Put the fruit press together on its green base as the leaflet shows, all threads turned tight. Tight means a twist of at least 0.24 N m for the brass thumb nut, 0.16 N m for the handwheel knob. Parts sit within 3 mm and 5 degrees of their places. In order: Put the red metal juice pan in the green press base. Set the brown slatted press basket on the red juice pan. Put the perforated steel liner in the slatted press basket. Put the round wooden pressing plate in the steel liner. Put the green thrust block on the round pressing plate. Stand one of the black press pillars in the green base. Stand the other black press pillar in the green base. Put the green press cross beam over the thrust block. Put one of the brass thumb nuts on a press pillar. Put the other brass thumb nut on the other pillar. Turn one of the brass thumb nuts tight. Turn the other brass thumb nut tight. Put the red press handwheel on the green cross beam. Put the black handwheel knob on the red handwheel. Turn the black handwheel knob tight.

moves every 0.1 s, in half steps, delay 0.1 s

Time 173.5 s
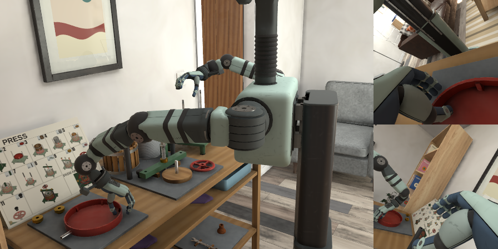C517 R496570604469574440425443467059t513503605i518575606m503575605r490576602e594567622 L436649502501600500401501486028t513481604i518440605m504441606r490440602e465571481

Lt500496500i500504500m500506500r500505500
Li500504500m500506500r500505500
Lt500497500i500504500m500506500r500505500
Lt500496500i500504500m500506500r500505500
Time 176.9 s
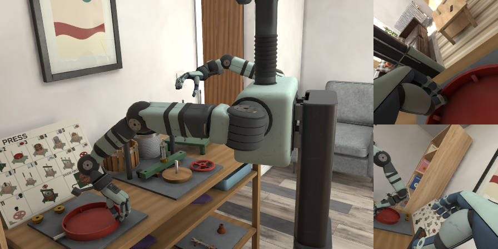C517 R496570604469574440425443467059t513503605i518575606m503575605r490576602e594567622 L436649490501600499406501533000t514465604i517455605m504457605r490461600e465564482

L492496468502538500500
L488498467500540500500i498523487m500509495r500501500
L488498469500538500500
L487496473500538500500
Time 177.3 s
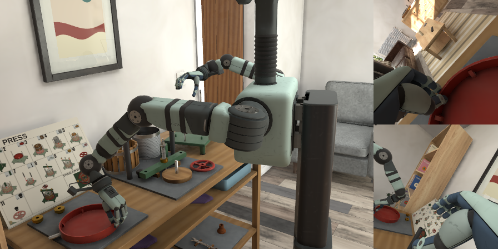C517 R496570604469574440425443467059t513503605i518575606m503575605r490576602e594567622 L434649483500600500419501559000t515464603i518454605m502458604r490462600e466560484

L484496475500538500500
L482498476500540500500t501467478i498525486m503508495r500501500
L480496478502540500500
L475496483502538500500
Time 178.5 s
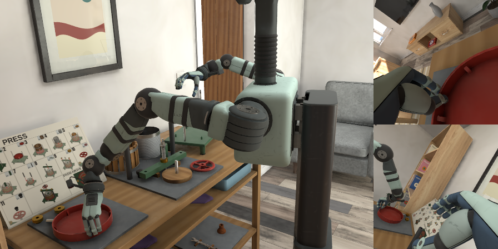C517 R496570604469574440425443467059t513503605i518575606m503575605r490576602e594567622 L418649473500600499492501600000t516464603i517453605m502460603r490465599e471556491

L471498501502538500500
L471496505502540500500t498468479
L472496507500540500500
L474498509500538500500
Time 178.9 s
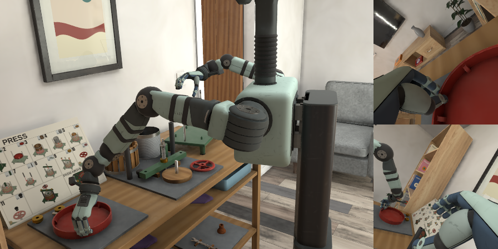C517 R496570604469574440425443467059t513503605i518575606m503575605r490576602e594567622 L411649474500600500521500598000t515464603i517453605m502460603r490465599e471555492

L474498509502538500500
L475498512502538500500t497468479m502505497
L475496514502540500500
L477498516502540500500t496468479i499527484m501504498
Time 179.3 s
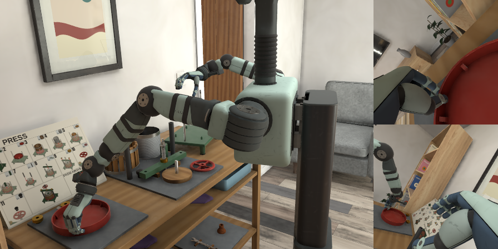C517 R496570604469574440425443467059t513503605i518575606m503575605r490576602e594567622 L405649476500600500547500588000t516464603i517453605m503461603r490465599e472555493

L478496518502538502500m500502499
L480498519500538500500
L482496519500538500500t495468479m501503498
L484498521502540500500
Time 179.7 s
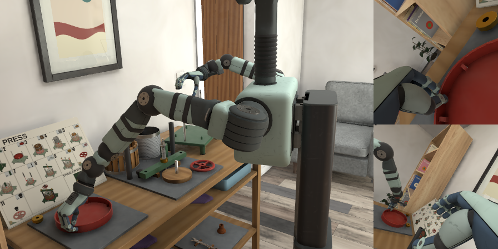C517 R496570604469574440425443467059t513503605i518575606m503575605r490576602e594567622 L400649480500600499570501571000t516464603i517453606m503460604r490465599e472555493

L485496524502538500500
L487498524502538500500m500503499
L489498524502540500500
L491498525502538500500
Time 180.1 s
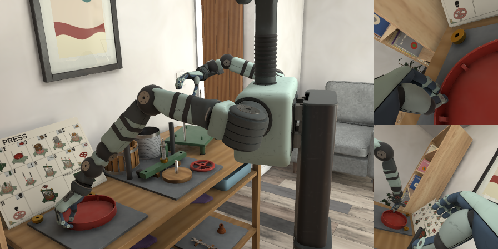C517 R496570604469574440425443467059t513503605i518575606m503575605r490576602e594567622 L396649486500600500588500548000t516464603i517453606m504460604r490465599e472555493

L493496527502538500500
L495496528502538500500t494468479
L497496528500540500500
L499496526500540500500
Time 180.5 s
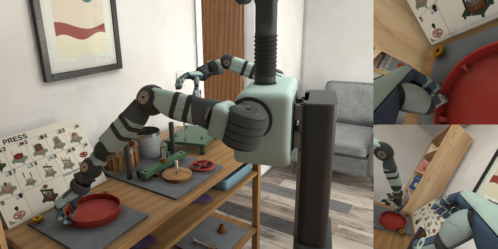C517 R496570604469574440425443467059t513503605i518575606m503575605r490576602e594567622 L394649491500600500597500525000t516464603i517453606m503460604r490465599e472554492

L503498527502538500500
L505498529502538500500
L507496530502538498500
L507496528500540498500
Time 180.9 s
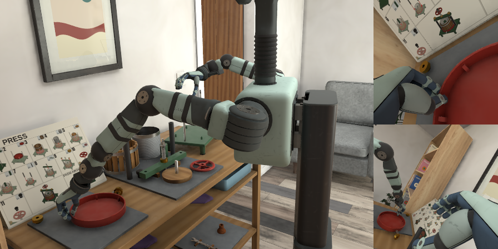C517 R496570604469574440425443467059t513503605i518575606m503575605r490576602e594567622 L393649499499600500600501493000t515464603i517453606m503459604r490465599e471555491

L509496526500540500500
L514498525502538500500
L514496525502538500500
L516496523502538500500t495468479m501506497
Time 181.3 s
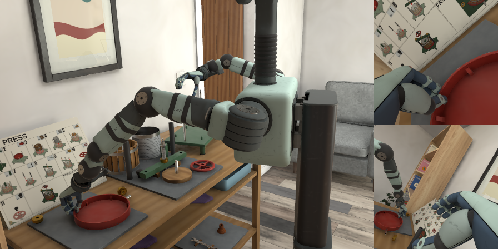C517 R496570604469574440425443467059t513503605i518575606m503575605r490576602e594567622 L395649505500600500593500464000t514464603i517453605m503458605r490465599e470555490

L518496524502538498500
L520498522500538498500
L521496520500538500500
L523496519502538500500
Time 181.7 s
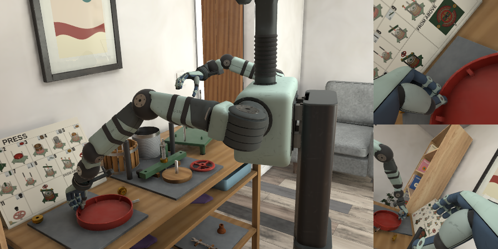C517 R496570604469574440425443467059t513503605i518575606m503575605r490576602e594567622 L398649511500600500579500439000t514464603i517454605m504458605r490464599e469557488

L525496517502538500500
L528498515500538500500
L526496513500536498500t495468479m500505497
L517496507502522498500
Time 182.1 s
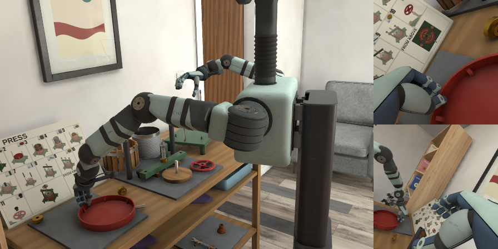C517 R496570604469574440425443467059t513503605i518575606m503575605r490576602e594567622 L403649516499600500559500419000t514464603i517454605m504458605r490464599e468559487

hold
L502498498500502500500
Lm501507497r501501500
L504496499500504500500
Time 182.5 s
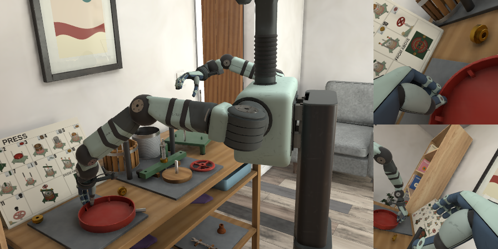C517 R496570604469574440425443467059t513503605i518575606m503575605r490576602e594567622 L405649517500600500551500414000t513464603i517454605m503457605r490464599e467560486

L514496503500516500500
L525496507500530498500
L531498508500538498500
L529496506502536500500
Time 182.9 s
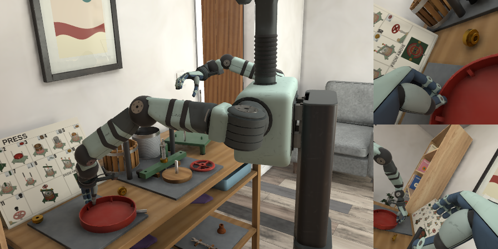C517 R496570604469574440425443467059t513503605i518575606m503575605r490576602e594567622 L407649518500600500543500410000t513464603i517454605m503458605r491464600e467561485

L520496502502522500500
L508496500500508500500
hold
hold
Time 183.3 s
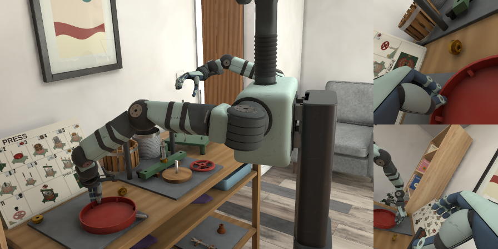C517 R496570604469574440425443467059t513503605i518575606m503575605r490576602e594567622 L411649519500600500524500403000t513464603i517454605m503458605r491464600e466563483

Lt495468480m501506497r500502499
L503498496t498475486i499521489m501504498
Lt497491496i500507497m500502499r500501500
Lt500500499i500499500m499500500r500499500
Lt499500500m500499500
Lt499500500i500499500m500499500r500498500
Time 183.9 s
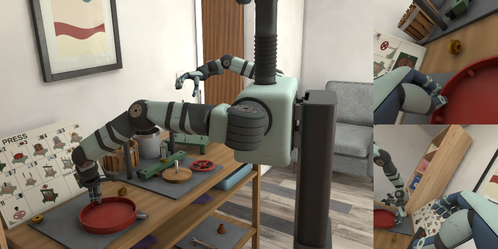C517 R496570604469574440425443467059t513503605i518575606m503575605r490576602e594567622 L411649519500600500524500403000t514466604i517453605m503457605r490464600e466563483

Lt499500500m500499500r500498500
Lt500502499i500498499m500497499r500496500
Lt500507500i500494500m500490500r500490501
Lt499511500i500489499m500488500r500487501
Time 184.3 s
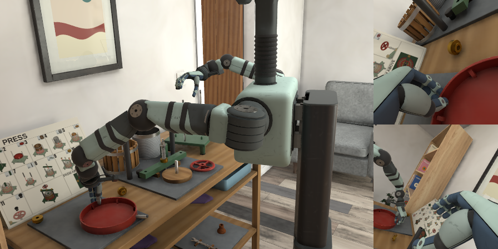C517 R496570604469574440425443467059t513503605i518575606m503575605r490576602e594567622 L411649519500600500524500403003t513468604i518450605m503454605r490461600e466563483

Lt499512501i500489500m500488500r500485502
Lt499510500i500491500m500491500r499485501
Lt500506500i500496500
Li500499500r499493500
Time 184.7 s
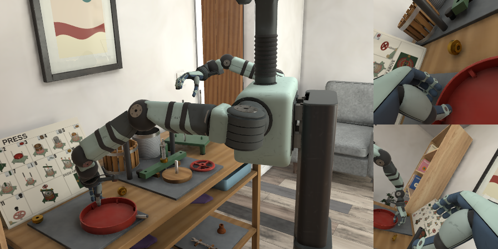C517 R496570604469574440425443467059t513503605i518575606m503575605r490576602e594567622 L411648519500600500524500403029t512481604i518438605m503440605r490442602e466563483

hold
hold
hold
R485518471504496501500i500499500m500498500r500498500 L507470487502500500500
R466540445510492500500t500503500i500496500m500495500r500495500 L513442472506498501500
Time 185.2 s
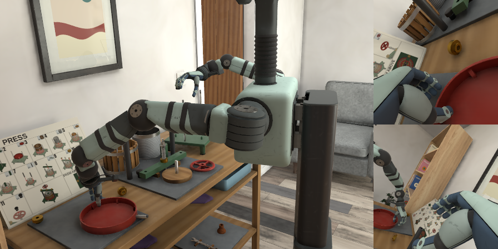C517 R496570604469574440425443467059t513503605i518575606m503575605r490576602e594567622 L411649519500600500524500403032t513483604i518438605m503439605r489438602e466563483

R457552429512492500500t500507500i500493500m500492500r500492500 L525438444509496504500
R451556424512492500500t500510500i500490500m500490500r500490500 L538456416513496505500
R450558421514490501500t500510500i500490500m500495500r500493500 L545472401515496505500
R450558421514490501500t500508500i500496500m500495500r500495500 L544484394518496503500e483470440
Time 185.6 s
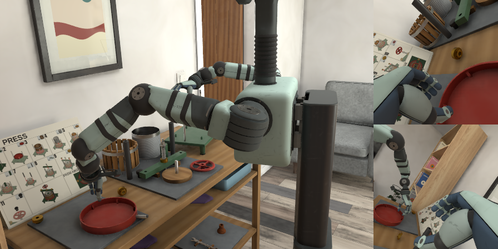C517 R487581591473579445427446458046t513509605i518568606m503567605r490568602e588562623 L417638509498600507525507404032t513483604i518438605m503439605r489438602e467551483

R448558421514492501500t500503500i500497500m500496500r500496500 L544498394518496503500e474478410
R449558423514492501500t500499500i500498500m500499500 L546510399515496505500e476484392
R449560423514492501500t500507498i500494499m500498499 L546516407513496505500e480496388
R451558424512492500500t500502500i500499500m500499500 L539516424512498502500e487508398
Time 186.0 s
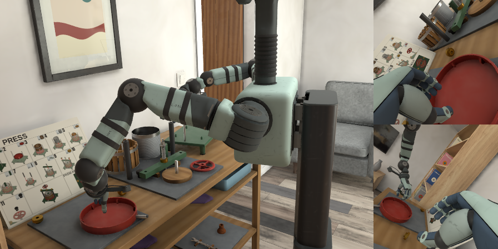C517 R475594575477584451430451448035t513515605i518562606m503562605r490563602e572554624 L426637487494598519528520406032t513483604i518438605m503439605r489438602e463545466

R449560423512490500500i500501500 L525512454508498501500e494508436
R451558428514490501500 L509504483502500500500e498506477
R451560428514490501500t500499500
R451560428514492501500
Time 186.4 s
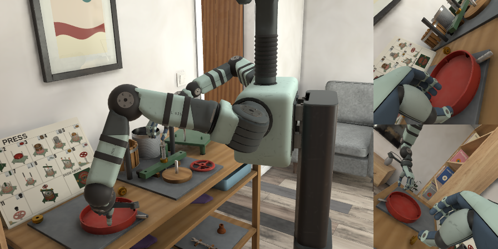C517 R464607558481589458434457438031t513517605i518561605m503562605r490562602e550551621 L432640477492596525529527408032t513483604i518438605m503439605r489438602e461546451

R451558426514492503500e403518455
R451556424514490503500e406524448 L502498498
R451558426512490500500e406530437
R449558425512490500500e411532430
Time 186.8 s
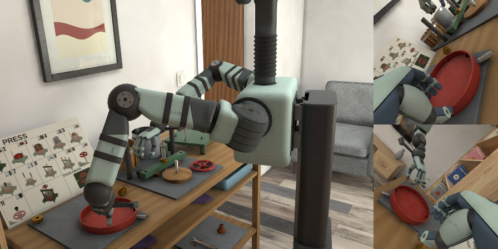C517 R454619545482592465439462431032t513517605i518562605m503561605r490562602e529554611 L431640477492597525528526408032t513483604i518438605m503439605r489438602e461545451

R451558428514492501500
R453558428514492501500
R457552435512492500500
R464544442510492502500
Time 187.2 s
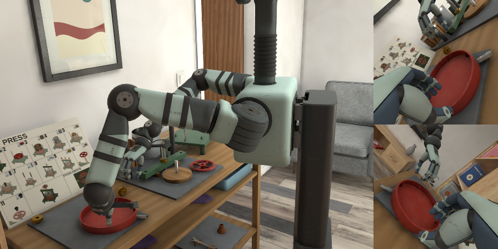C517 R442634527486596474445471422032t513517605i518562605m503561605r490562602e512560595 L431640477492597525528526408032t513483604i518438605m503439605r489438602e461545451

R482524468
R496506491
hold
R506498503500500500500
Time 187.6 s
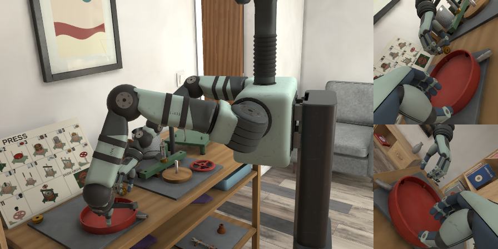C517 R436640518486597478448474419032t513517605i518562605m503561605r490562602e505564586 L431640477493597525528526408032t513483604i518438605m503439605r489438602e461545451

R504498503
R502498500
L502500500
L502500502
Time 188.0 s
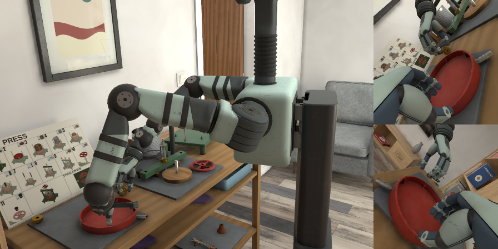C517 R436640519486597478448474419032t513517605i518562605m503561605r490562602e505564585 L431640477492597525528526408032t513483604i518438605m503439605r489438602e461545451

hold
hold
hold
hold
R511522504 L509520504e496518491
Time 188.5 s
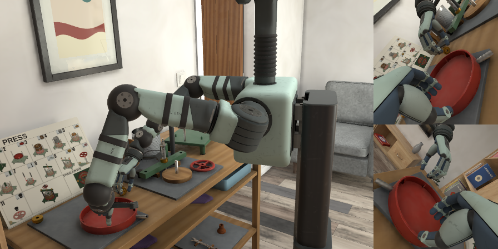C517 R436640519486597478448474419032t513517605i518562605m503561605r490562602e505564585 L431640477492597525528526408032t513483604i518438605m503439605r489438602e461546452

R517544507 L517542507e493530482
R515552507 L513550505e493536484
R506544503 L506542501
R504528501 L504526501
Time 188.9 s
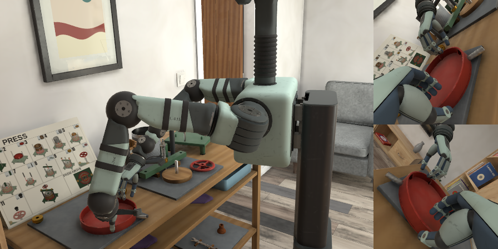C517 R438647520486597478447474419032t513517605i518562605m503561605r490562602e505569586 L433647478492597525528526408032t513483604i518438605m503439605r489438602e460550449

R504508501
hold
Rt500502500i500498500m500498500r500498500 Lt500499500i500501500m501502500r500501500
Rt500506500i500495500m500495500r500495500 Lt500496500i500504500m501505500r500504500
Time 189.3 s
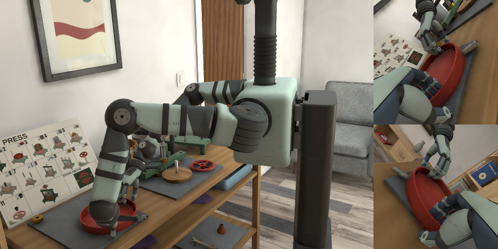C517 R438651520486597478448474419032t513517605i518562605m503561605r490562602e505572585 L433651478493597525528526408032t513483604i518438605m503439605r489438602e460554448

Ri500495500m500495500r500495500
Rt500505500i500494500m500495500r500495500 Lt500496500i500504500m500505500r500504500
Rt500505500i500494500m500495500r500495500 Lt500497500i500504500m500505500r500504500
Rt500504500i500494500m500495500r500495500 Lt500497500i500504500m500505500r500504500
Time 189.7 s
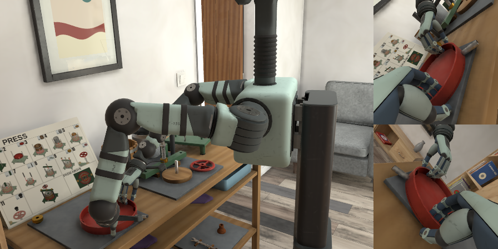C517 R438651520486597478447474419022t513522605i518557605m504557605r490557602e505572585 L433651478492597525528526408025t513479604i518441605m504443605r489441602e460554448

Rt500505500i500494500m500495500r500495500 Lt500497500i500504500m500505500r500504500
Rt500505500i500494500m500495500r500495500 Lt500497500i500504500m500505500r500504500
Rt500505500i500494500m500495500r500495500 Lt500497500i500504500m500505500r500504500
Rt499505500i500494500m500495500r500499500 Lt500497500i500504500m500505500r500504500
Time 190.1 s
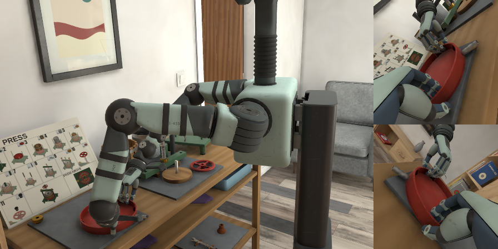C517 R438651520486597478448474419009t513528605i518549606m504550605r490551603e505572585 L433651478492597525528526408015t513476604i518447605m504450605r489447602e460554448

Rt499505500i500494500m500494500r500500499 Lt500497500i500504500m500500499r500504500
Rt500505500i500499499m500499500 Lt500496500i500504500m500500499r500499500
Rt501507497i499492497m500497498r500498499 Li500505500
Rt503522490i498484494m500493496r500497499 Lt500496500i500505500
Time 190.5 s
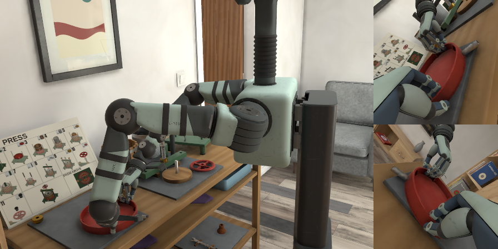C517 R438651519486596478448474419001t512532605i518545606m503546606r490550602e505572585 L433651478492596525528526408008t513472604i518452605m504451605r489449602e460554448

Rt505534480i498477489m501489494r500496498 Lt500496500i500500499
R504500503t506537476i496477487m501489494r501496498 Li500500499
Lt500496500
Lt499496500
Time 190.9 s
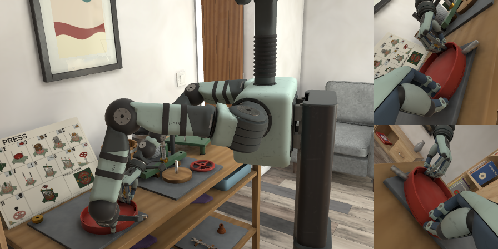C517 R438651520486597478447474419000t513534604i519543606m505544605r490549601e505572585 L433651478492597525528526408004t513468604i518452605m504451605r489447602e460554448

Rt505535477i497477487
Lt500494497i500504498m500502499r500501500
Lt503480490i499513495m500507497r501503499
Lt505469480i499520490m500511494r501505498
Lt505468479i498521489m500512494r501506498
Li499521489
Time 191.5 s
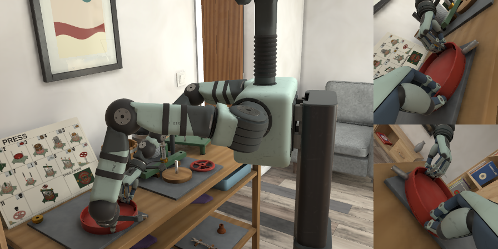C517 R438651520486597478448474419000t513535604i518543606m505545605r490549601e505572585 L433651478493597525528526408000t513463603i517453605m503452605r490448602e460554448

hold
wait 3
R505498505 L504494503
hold
hold
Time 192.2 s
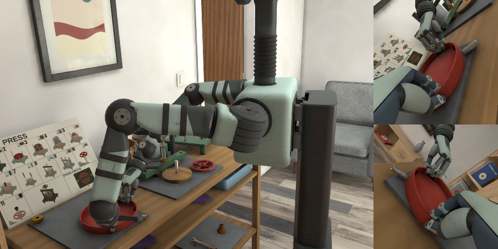C517 R438651520486597478448474419000t513535604i518544606m505545605r490549601e505572585 L433651478493597525528526408000t512462603i518453605m501452605r490449602e460554448

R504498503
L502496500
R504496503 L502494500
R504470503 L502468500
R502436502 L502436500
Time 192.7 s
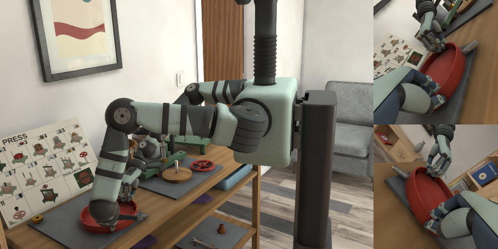C517 R439651520486597478448474419000t513535604i518544606m505545605r490549601e505571585 L433650479493597525528526408000t512462603i518453605m501452605r490449602e460553449

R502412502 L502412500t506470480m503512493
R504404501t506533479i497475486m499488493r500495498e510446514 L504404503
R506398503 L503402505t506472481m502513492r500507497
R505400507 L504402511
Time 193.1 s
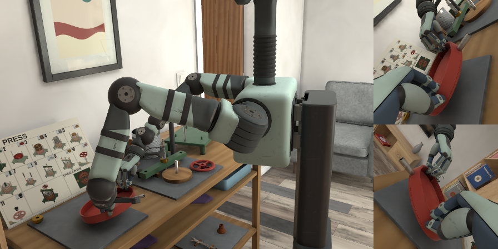C517 R438635520486597478447474419000t512536603i518544606m504546606r490547601e507560588 L433634478493597525528526408000t512461602i518453605m504451605r490448602e464539450

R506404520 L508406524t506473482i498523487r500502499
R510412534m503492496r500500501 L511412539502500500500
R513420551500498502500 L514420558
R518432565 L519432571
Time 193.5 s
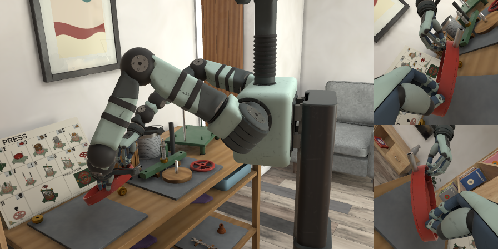C517 R439615525486597479447475419000t513536603i518545606m502543604r490544600e513547593 L434615482493597525529526408000t512461602i518453605m504451605r490454600e473522454

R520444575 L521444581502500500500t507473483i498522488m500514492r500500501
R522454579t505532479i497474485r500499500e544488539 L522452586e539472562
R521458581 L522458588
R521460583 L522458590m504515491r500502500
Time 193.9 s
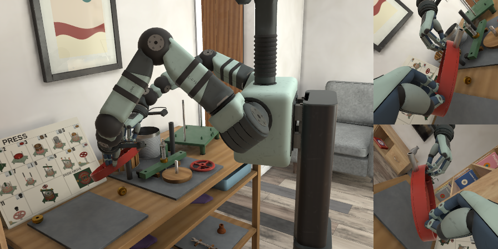C517 R443603540485597479448474419000t513536603i518545606m504543604r490544600e522540601 L438603498493597525529526408000t511461602i518453605m500451605r490453601e482513466

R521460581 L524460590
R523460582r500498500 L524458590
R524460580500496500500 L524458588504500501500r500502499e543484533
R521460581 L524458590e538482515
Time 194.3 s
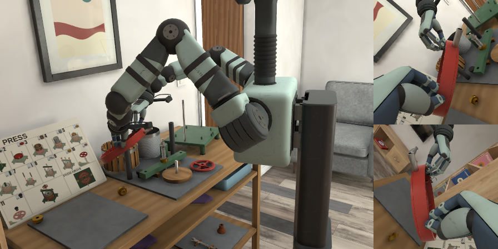C517 R447594559485597479448474419000t513536603i518544606m504543604r490543600e533537608 L442595516493597524530525408000t512462602i518453605m503451605r490455601e493509477

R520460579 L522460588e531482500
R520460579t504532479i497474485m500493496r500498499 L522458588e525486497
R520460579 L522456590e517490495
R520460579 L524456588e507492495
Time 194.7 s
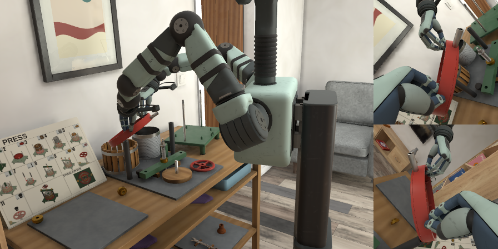C517 R451586578485597479449474418000t514536603i518544606m503543604r490541600e540535611 L446586535493597524530525408000t512462602i518453605m503451605r490456600e501505479

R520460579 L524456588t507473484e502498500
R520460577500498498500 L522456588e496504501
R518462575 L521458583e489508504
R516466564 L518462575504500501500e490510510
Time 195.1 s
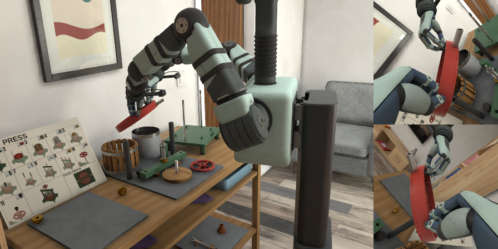C517 R455578596486597479449475418000t513536603i518544606m503543604r490540599e544533612 L451578553492597524530525408000t512462602i518453605m503451605r490457600e503503478

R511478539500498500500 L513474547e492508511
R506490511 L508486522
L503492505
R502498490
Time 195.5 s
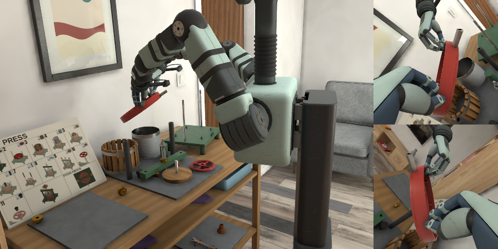C517 R457573607486597479449474418000t513536603i518544606m502543604r490540599e543533611 L453573564492597524531525408000t512462602i518453605m503452605r490457600e502504479

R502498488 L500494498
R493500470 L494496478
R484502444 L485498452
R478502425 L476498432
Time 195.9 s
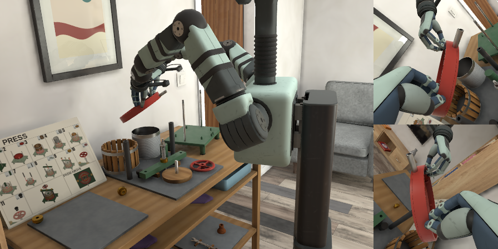C517 R457573605486597479449475418000t513536603i518544606m502543604r490540599e543533611 L452573562492597524531526408000t512462602i518453605m503452605r490457600e502504478

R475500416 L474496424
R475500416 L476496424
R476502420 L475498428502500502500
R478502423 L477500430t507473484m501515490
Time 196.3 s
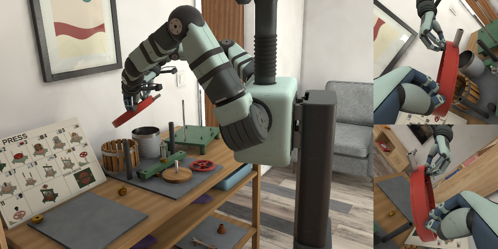C517 R451573590486597479449475418000t513536603i518544606m502543604r490540599e541531609 L447574547492597525530526408000t512462602i518453605m503452605r490457600e500502468

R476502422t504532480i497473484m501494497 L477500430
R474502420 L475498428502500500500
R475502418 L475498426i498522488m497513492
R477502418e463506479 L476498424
